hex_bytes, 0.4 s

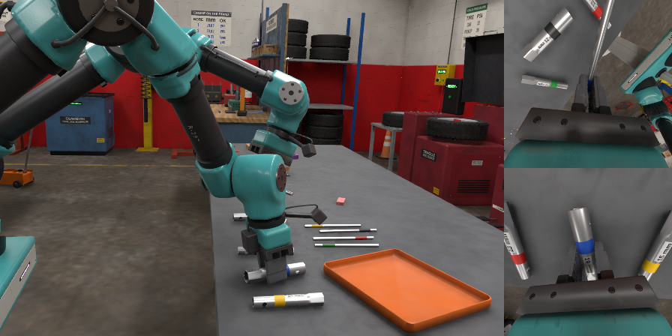R 53 368 745, 16 98 6, 37 0 -93, 23. L 31 241 959, -33 92 -22, -76 -40 -51, 7. Camera 1233, 1 22 98, 100 -4 0

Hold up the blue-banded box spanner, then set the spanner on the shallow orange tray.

8B979C5618188907A1FF4800800800800800800FFF
